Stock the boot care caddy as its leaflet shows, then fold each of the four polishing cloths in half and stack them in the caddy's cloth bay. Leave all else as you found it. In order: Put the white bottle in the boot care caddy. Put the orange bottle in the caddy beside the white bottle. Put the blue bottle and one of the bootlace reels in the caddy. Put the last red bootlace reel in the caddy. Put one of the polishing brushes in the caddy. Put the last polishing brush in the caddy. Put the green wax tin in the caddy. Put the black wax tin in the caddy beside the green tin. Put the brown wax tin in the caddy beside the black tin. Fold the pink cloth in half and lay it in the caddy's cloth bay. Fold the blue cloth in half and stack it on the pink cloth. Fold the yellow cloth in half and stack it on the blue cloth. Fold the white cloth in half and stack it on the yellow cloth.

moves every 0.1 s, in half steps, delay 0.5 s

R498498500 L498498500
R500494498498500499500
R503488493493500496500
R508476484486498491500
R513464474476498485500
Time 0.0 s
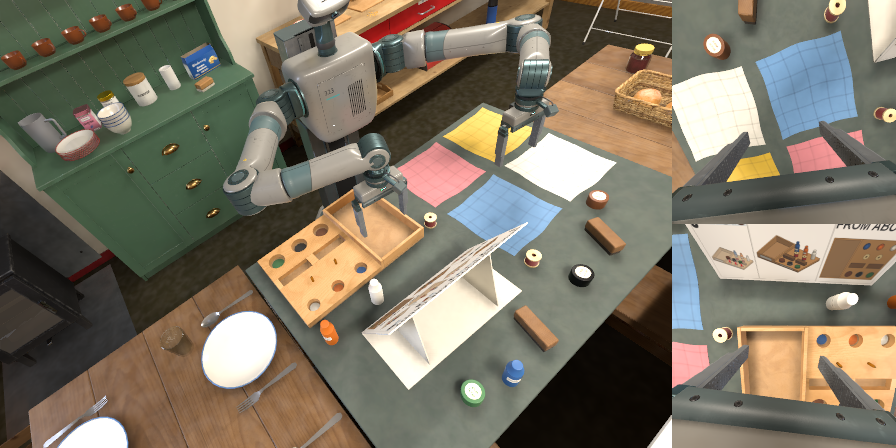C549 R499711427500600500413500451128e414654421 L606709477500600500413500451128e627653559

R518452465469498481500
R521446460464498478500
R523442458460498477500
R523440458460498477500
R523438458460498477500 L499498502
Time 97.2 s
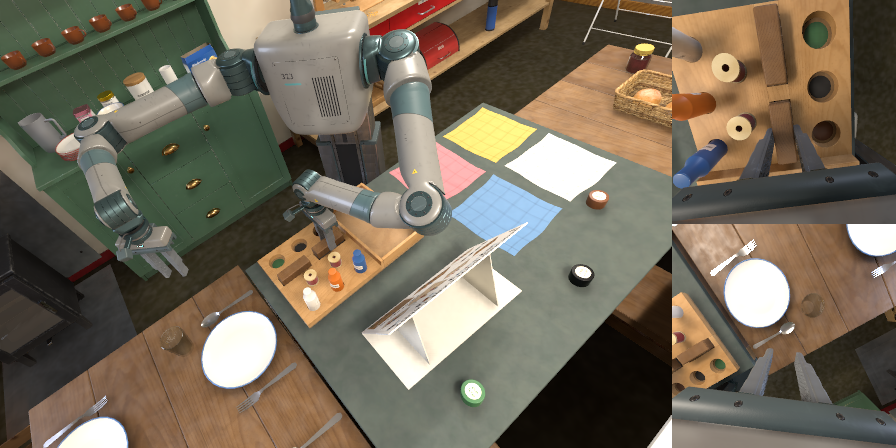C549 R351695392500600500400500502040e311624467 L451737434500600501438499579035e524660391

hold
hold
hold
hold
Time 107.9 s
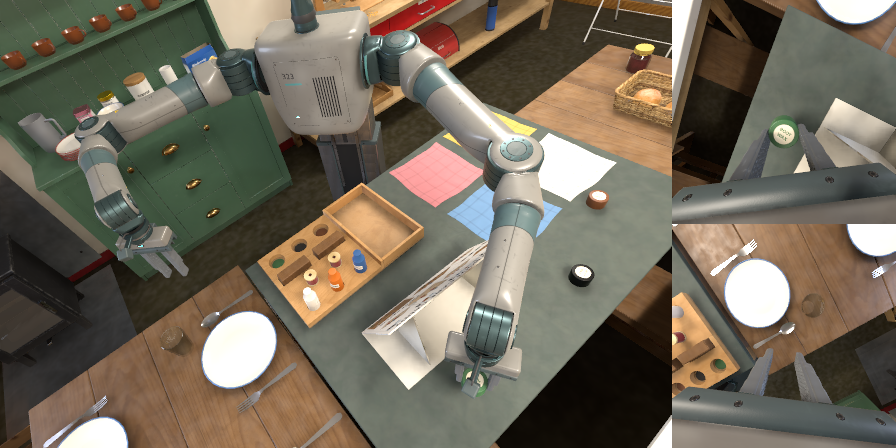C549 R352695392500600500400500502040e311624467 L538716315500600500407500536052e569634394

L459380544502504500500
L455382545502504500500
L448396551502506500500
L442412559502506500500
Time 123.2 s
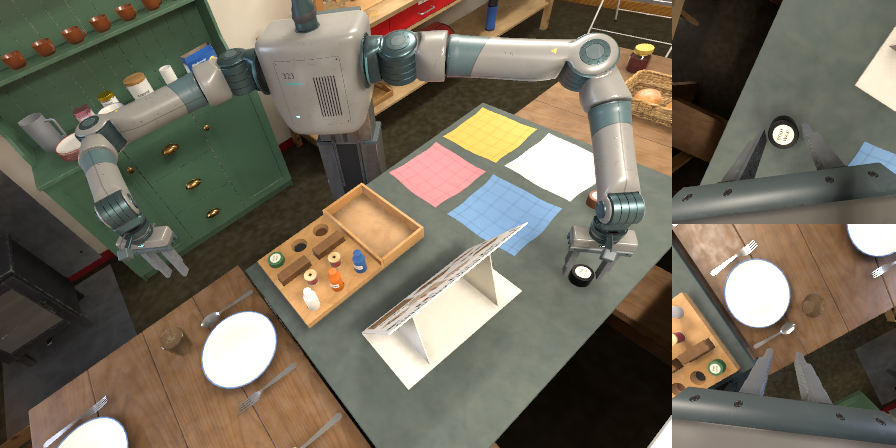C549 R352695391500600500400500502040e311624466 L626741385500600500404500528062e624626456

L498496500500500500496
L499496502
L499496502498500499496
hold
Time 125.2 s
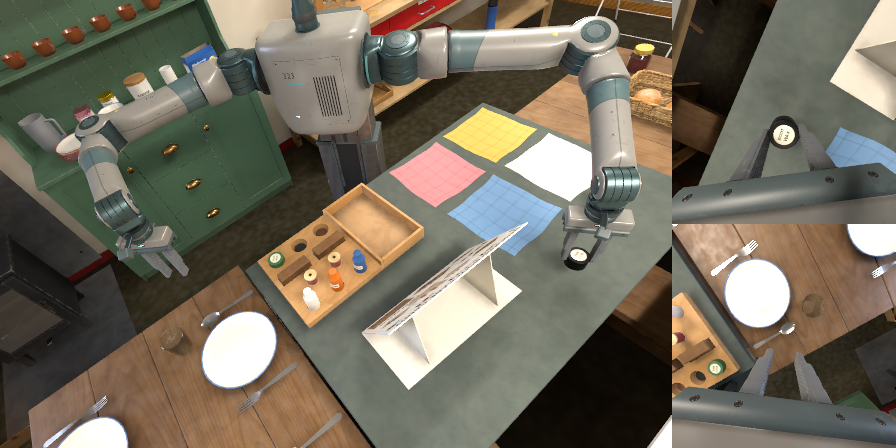C549 R352695392500600500400500502040e311624466 L619724392501600500405501531052e629621472

L398454573502518501500e502500528
L396458565502518501500
L392464548502516501500
L385470527500514502500
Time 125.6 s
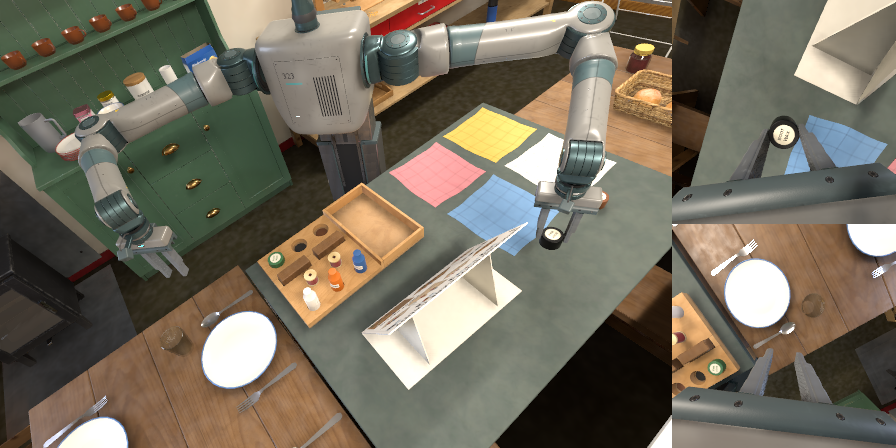C549 R352695391500600500400500502040e311624466 L603715404501600499409501540052e630620482

L378478506500512502500
L374482490500512502500
L370486481502510501500
L371486477502510501500
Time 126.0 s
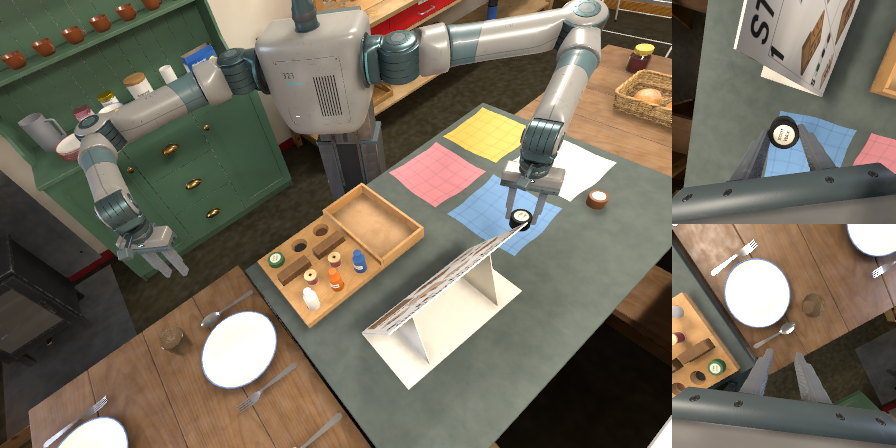C549 R352695392500600500400500502040e311623466 L586707416501600499413501550052e630619486

L369486477500510500500
L371486477500510500500e443512345
L371486477498510500500e429510346
L373486476500510502500e418506351
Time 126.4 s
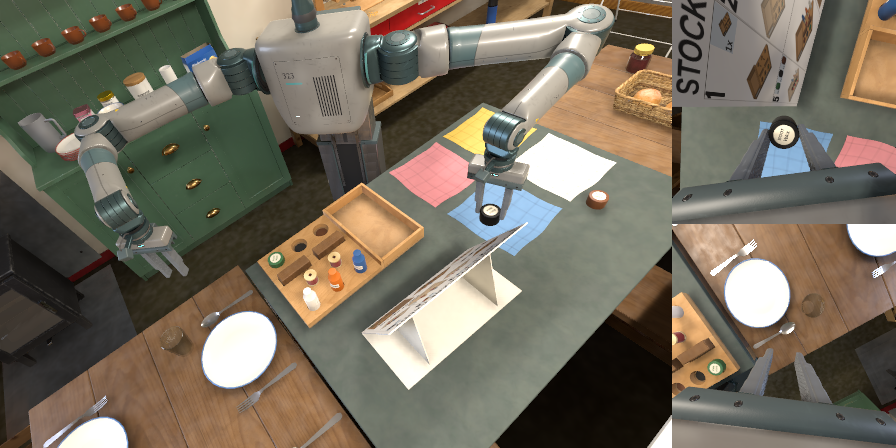C549 R352695391500600500400500502040e311623466 L566703417501600499417501556052e628621469

L372486481500510502500e409506357
L371490485500510502500e400506363
L374494497500510500500e394504371
L375502511500508500500
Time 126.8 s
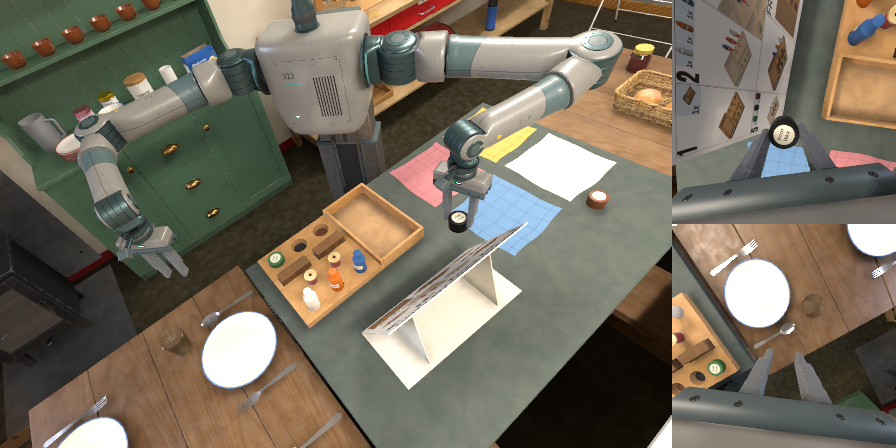C549 R352695391500600500400500502040e311623466 L543702412501600499420501561052e619623442

L376508525500508500500
L375514535500508502500
L376516541500508502500
L379516543500508502500
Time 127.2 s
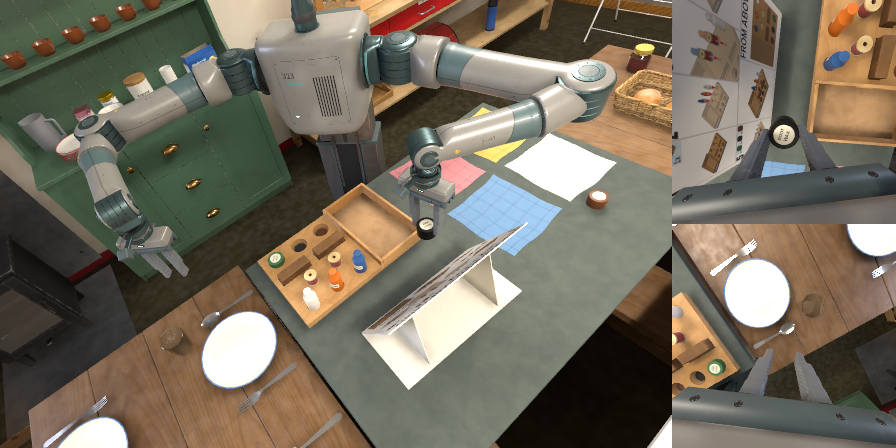C549 R352695391500600500400500502040e311623466 L519700408501600500425501566052e602624418

L379518543500508502500e354528429
L379518543500508502500e348522439
L379518543500508502500e346522450
L379516543500508502500e347526462
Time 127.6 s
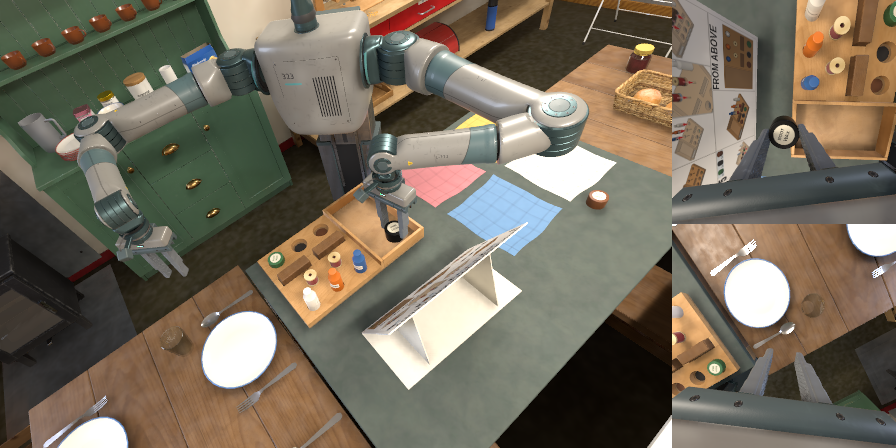C549 R352695391500600500400500502040e311623467 L497702413501600500428501569052e580628400

L378516541500508502500
L378516541500508502500
L378518541499508502500
L380518542499508502500
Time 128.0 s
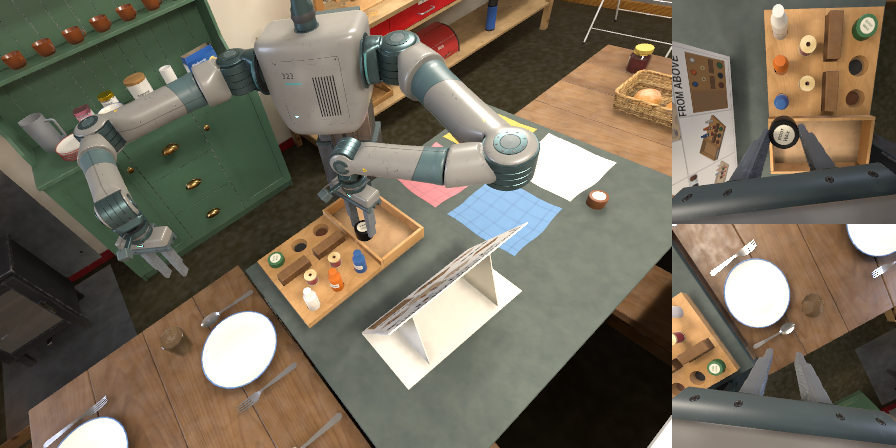C549 R352695391500600500400500502040e311623467 L479705419501600500431501572052e554632388

L385524543500506502500
L393530542500506502500
L402544539
L415554538
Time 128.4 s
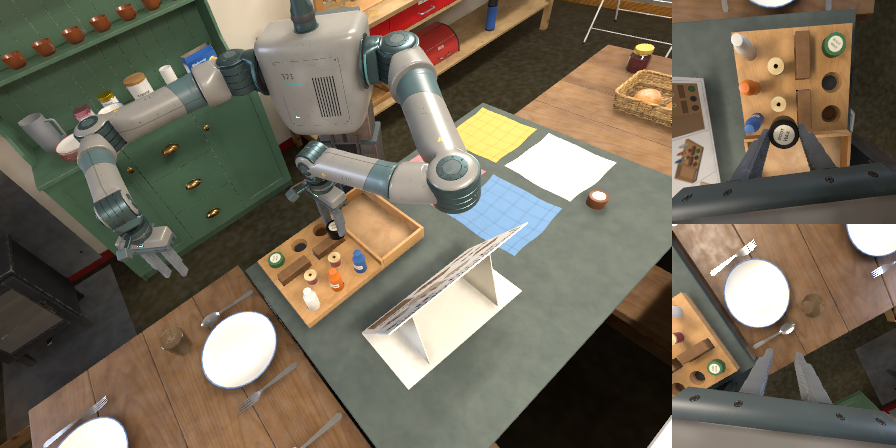C549 R351695392500600500400500502040e311623467 L457708426501600500434500575052e528637385

L432564532
L449566526
L471566517
L486560509e487534515
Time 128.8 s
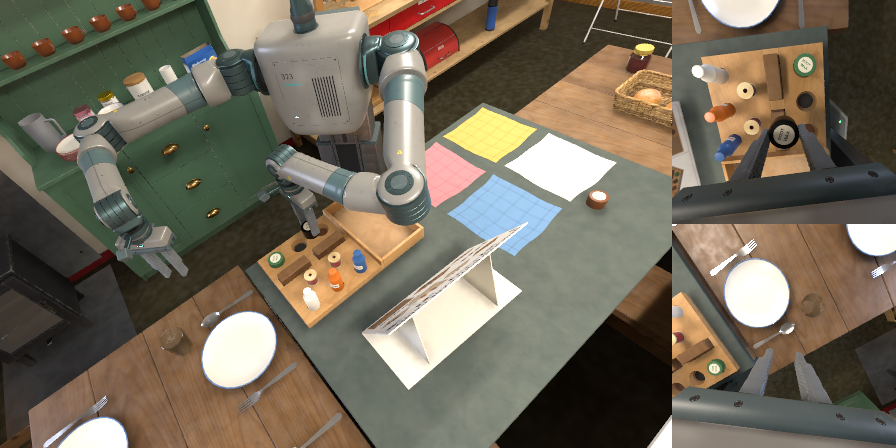C549 R351695392500600500400500502040e311623467 L437713433501600500437500578052e505642387

L497546503
L500532502
hold
hold
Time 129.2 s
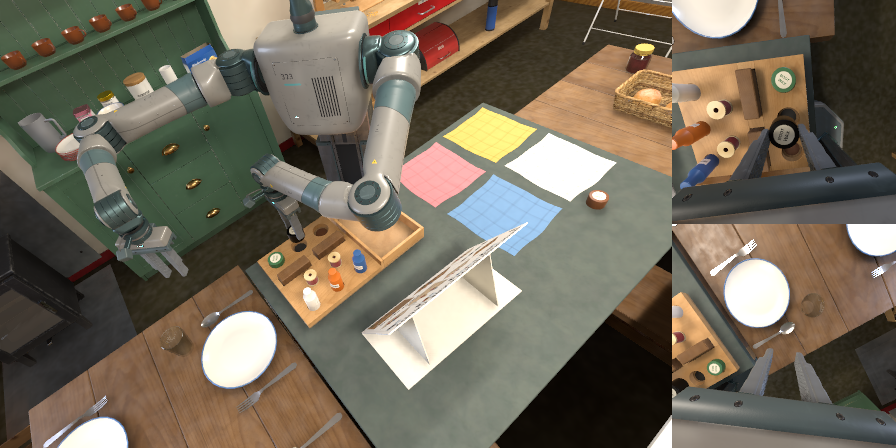C549 R351695392500600500400500502040e311623466 L425724438501600500437500578052e495651392

hold
L502498501
hold
hold
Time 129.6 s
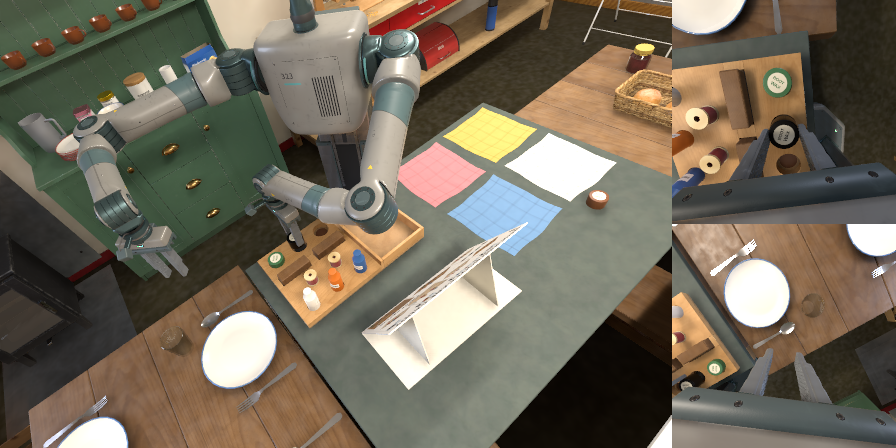C549 R352695392500600500400500502040e311623466 L424732439500600500437500578052e495655393

hold
L504498501
L506498501
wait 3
L502500501
L502502501
L503508503
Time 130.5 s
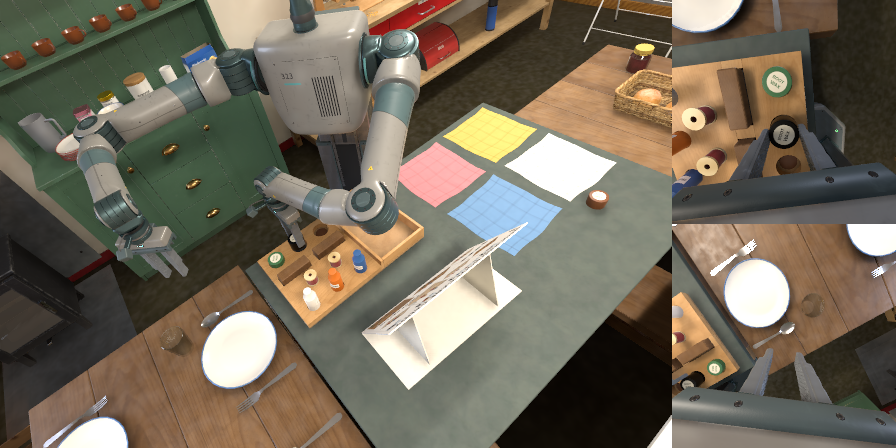C549 R351695392500600500400500502040e311623466 L425733439500600500437500578052e495655393

L502514501
L502522501
L502526501
L503524503
L502518501
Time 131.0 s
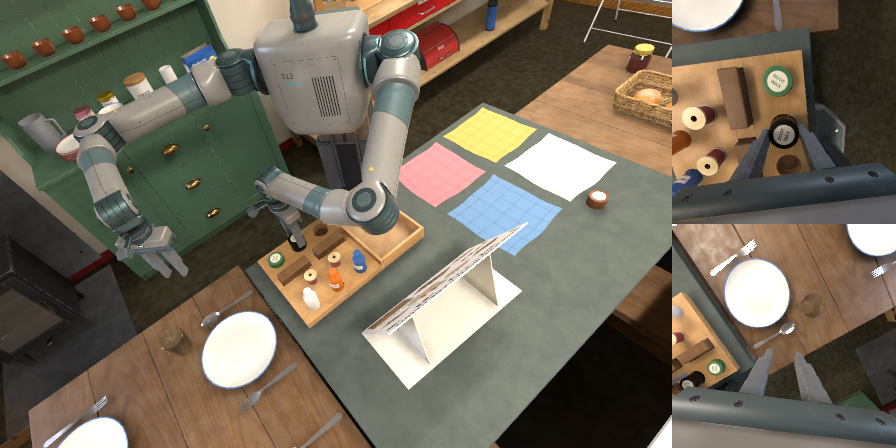C549 R351695392500600500400500502040e311623466 L425733439500600500437500578052e495655393

L502510501
hold
hold
L502500501500500498518
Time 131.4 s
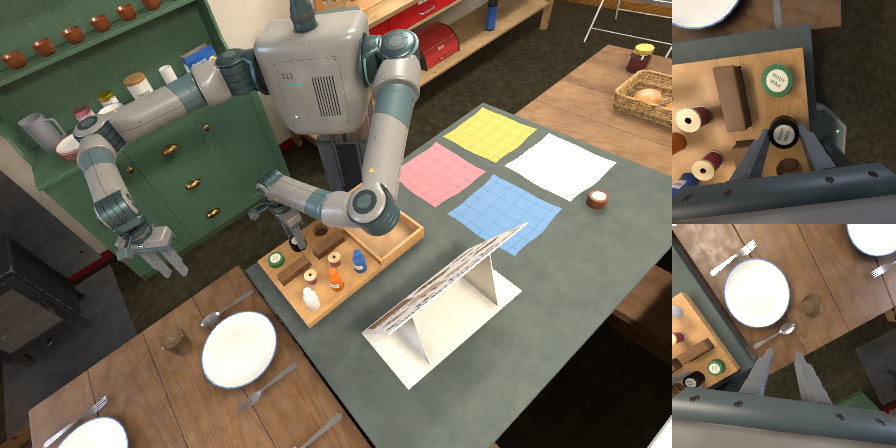C549 R351695392500600500400500502040e311623466 L425737439500600500438500578052e496658394

hold
hold
hold
hold
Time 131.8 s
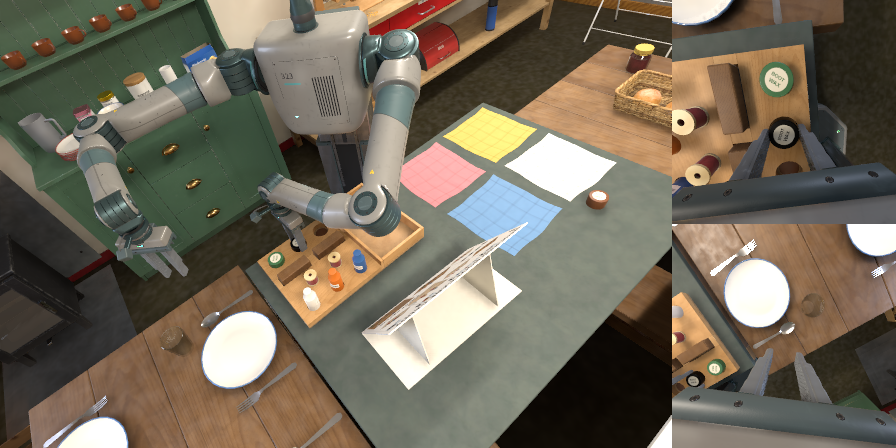C549 R352695392500600500400500502040e311623466 L425739439500600500438500578052e496659394

hold
L500488502
L500472502
L502446501
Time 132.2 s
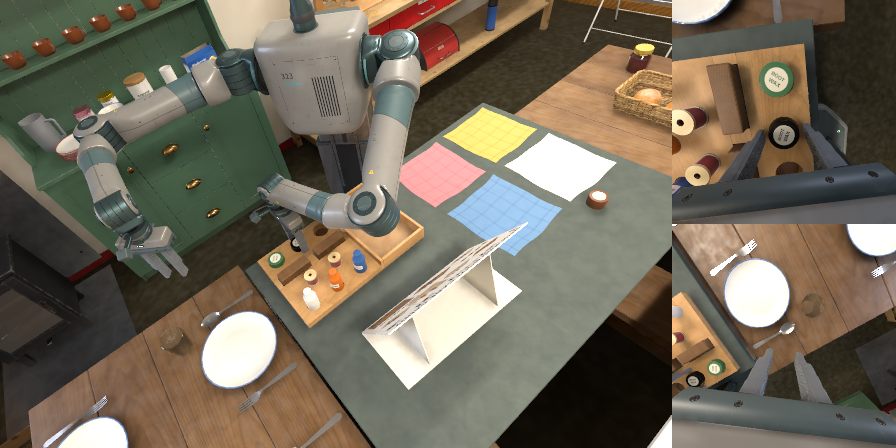C549 R351695392500600500400500502040e311623466 L425739439501600500438500578070e495659394

L506424501
L519414493
L536414486500498502500e531442474
L563430473500494500500
L586444465500490500500
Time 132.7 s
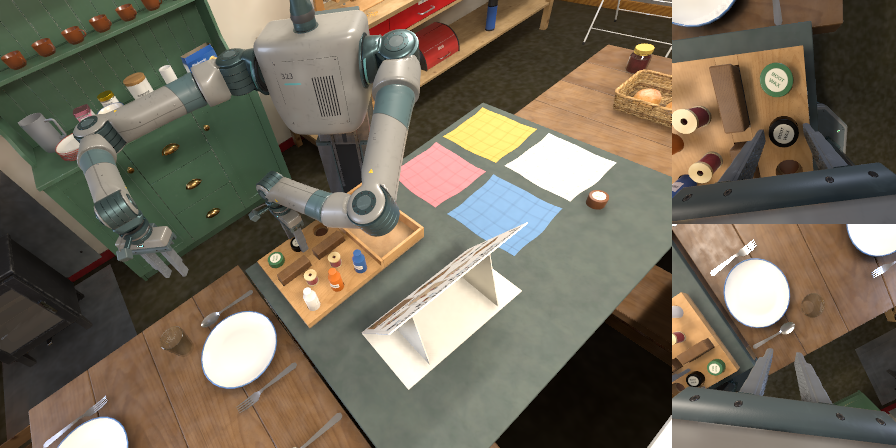C549 R351695392500600500400500502040e311623466 L425735439501600500438500578070e495657394

L605456457500488500500
L612460453500488500500
L614462451500488500500
L614464453500488500500
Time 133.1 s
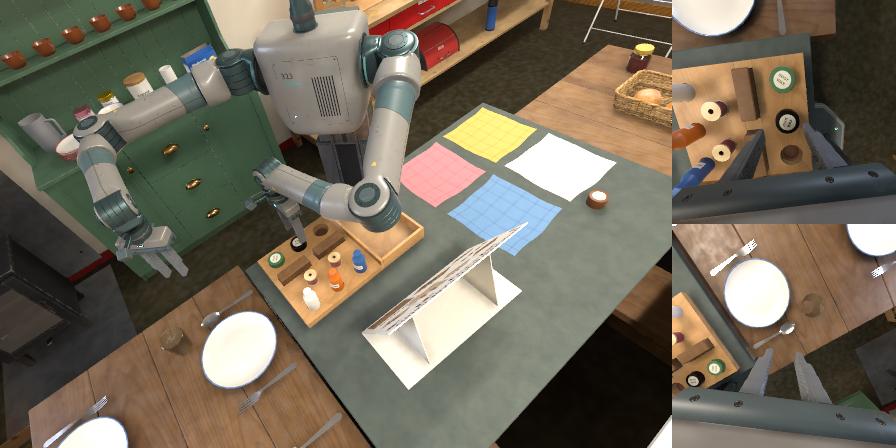C549 R351696392500600500400500502040e311623466 L429721437500600500437500577070e500647389

L617468454500490500500
L620472458500490500500
L623478463500492498500e644464520
L624484467500492498500
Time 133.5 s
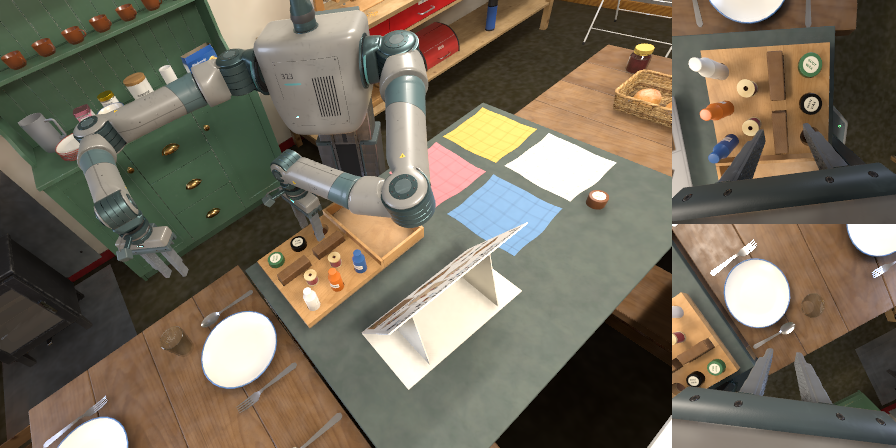C549 R352695391500600500400500502040e311623466 L450713428499600500431500572070e521642385

L627488470500492498500
L627490472500492500500
L627490472500492500500
L627490472
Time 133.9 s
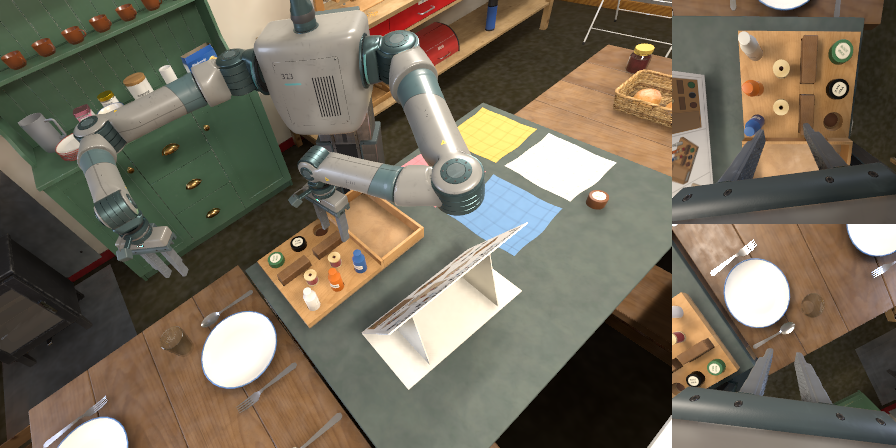C549 R351695392500600500400500502040e311623467 L468709421499600500427499568070e546636387

L627490472500494498500
L627490472500494498500
L626492479500492498500e620474601
L626496487500492498500e616472608
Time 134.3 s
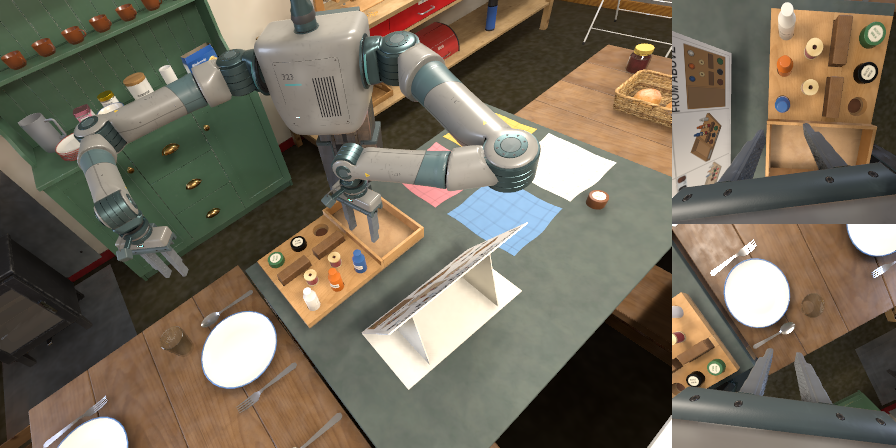C549 R352695392500600500400500502040e311623467 L489707415499600500424499565070e572632396

L626498503500490498500e605478615
L625502516500490498500
L623504527500488500500
L624506531500488500500
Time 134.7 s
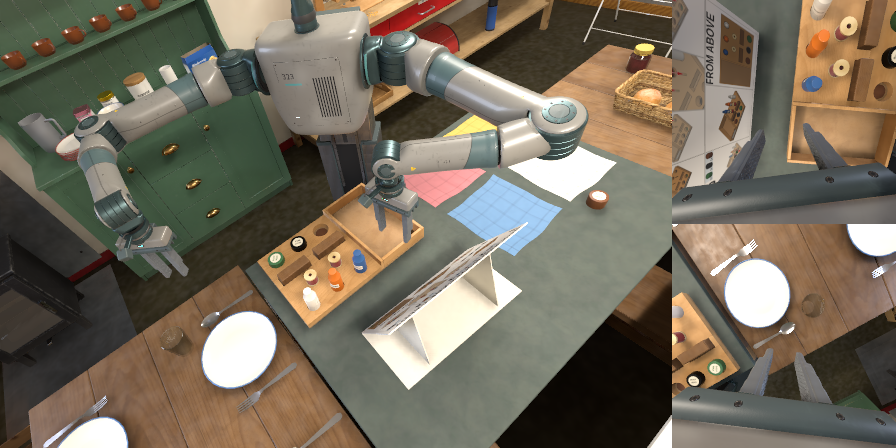C549 R352695392500600500400500502040e311623467 L511706410499600500422499562070e596628412

L625506534500488500500
L625506534500488498500
L625506534500488498500
L623506535500488498500
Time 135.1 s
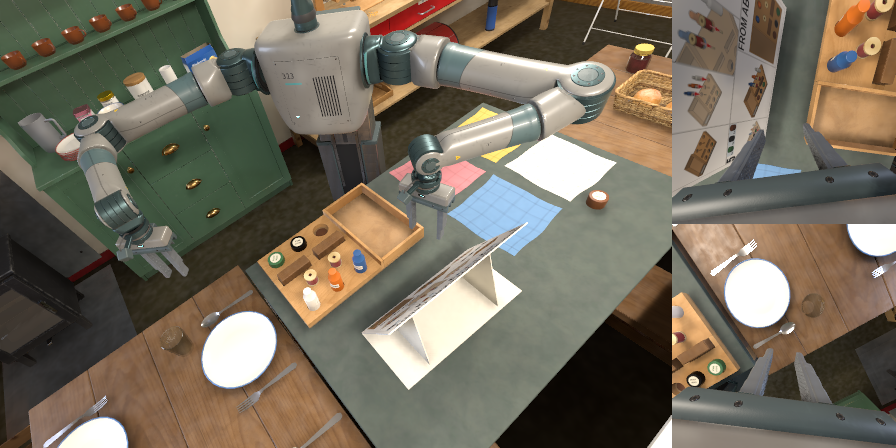C549 R352695392500600500400500502040e311623467 L532706412499600500418499558070e614625434

L623506535500488498500e531482641
L623506535500488498500e521486633
L623508535500486498500e511488625
L622510537500484500500e505482620
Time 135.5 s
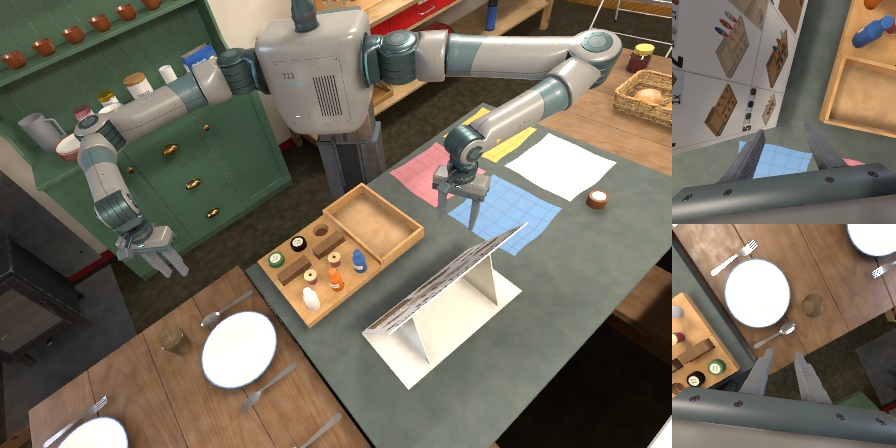C549 R352695392500600500400500502040e311623466 L554707417499600500414499551070e626622460

L622514539500480500500e499482611
L622514539500478500500e494486598
L622516539500478498500e491488586
L622514539500478498503e490492578
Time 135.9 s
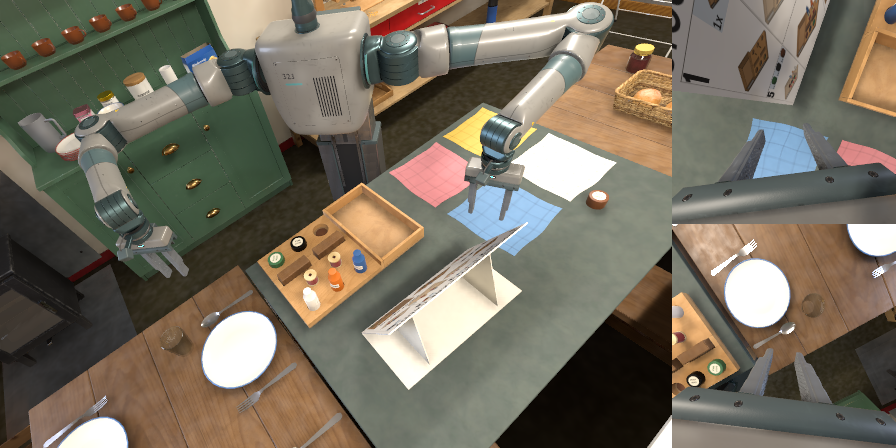C549 R352695392500600500400500502040e311623466 L575709423499600499411500545070e630619485

L623516541500476498500
L622516539500476498500
L620516540500476498500e490492545
L622514539500476498500e491496539
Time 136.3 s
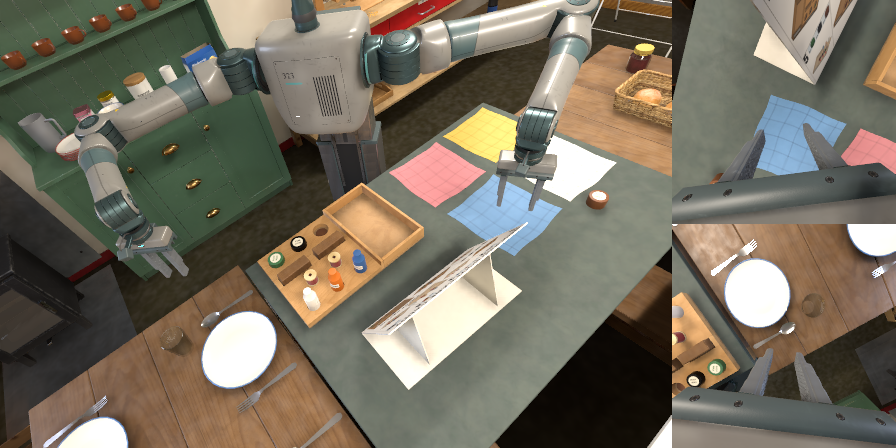C549 R352695392500600500400500502040e311623466 L596712429499600500406499534070e629617503

L622514539500476498500e492504535
L623516541500476498500e494506526
L620514540500478498500e496508517
L620516540500478498500e498506509
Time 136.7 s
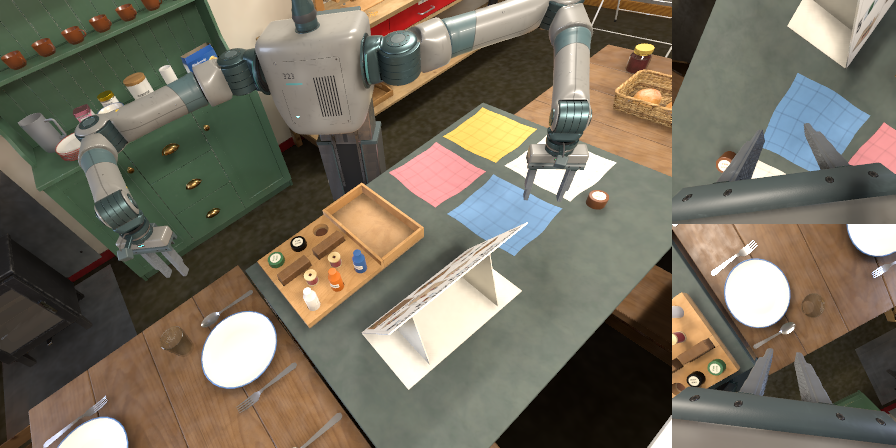C549 R352695392500600500400500502040e311623466 L617715436499600499402499521073e628615514

L615522537500480498500e501516498
L607528535500482498503
L589538529500486498500
L571544524
